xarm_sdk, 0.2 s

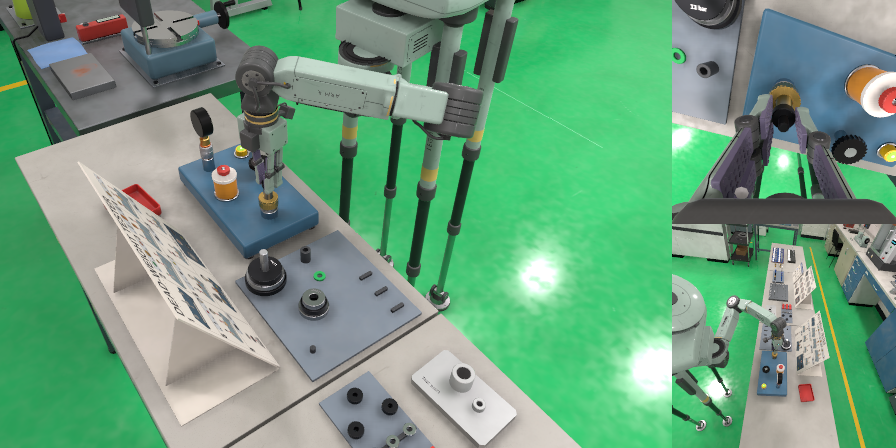R 584 35 142, -1 0 -100, 7 -100 0, 22. Base. Camera 1191 740 908, -55 -46 -70, -66 75 2
arm.set_servo_cartesian([584.3, 35.3, 142.1, -180.0, 0.3, 4.3])
arm.set_gripper_position(155)
base.move(0.0, 0.0, 0.0)

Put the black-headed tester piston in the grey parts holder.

arm.set_servo_cartesian([584.3, 35.3, 158.1, -180.0, 0.2, 4.3])
arm.set_gripper_position(96)
base.move(-0.2, -0.1, 0.0)
